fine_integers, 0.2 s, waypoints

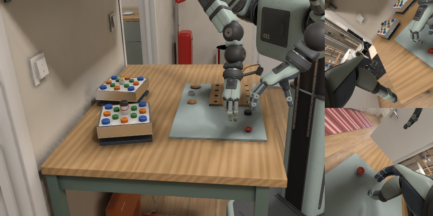R 382 129 57, -1 -1 -100, 67 75 -1, 33, tips 13 16 104, 20 62 105, 6 62 105, -8 34 56. L 415 340 182, 1 0 -100, -90 44 -1, 81, tips 13 10 103, 18 -89 104, 3 -89 105, -11 -90 102. Base. Camera 1006 1014 563, -35 -84 -40, -91 41 -5
38241,12889,5732,-11171,-29331,117,3283,1269,1646,10425,2035,6198,10491,558,6182,10534,-824,3378,5558,41468,33995,18195,-16532,26670,-66,8060,1260,1029,10332,1775,-8899,10427,334,-8948,10526,-1056,-9013,10209,0,0,0

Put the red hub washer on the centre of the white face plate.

36590,16129,5078,-10962,-29447,96,3305,1294,1679,10429,2031,6159,10488,555,6189,10531,-826,3378,5568,41465,33975,18206,-16534,26667,-71,8060,1259,1028,10332,1776,-8899,10427,334,-8948,10526,-1057,-9014,10209,0,1,0
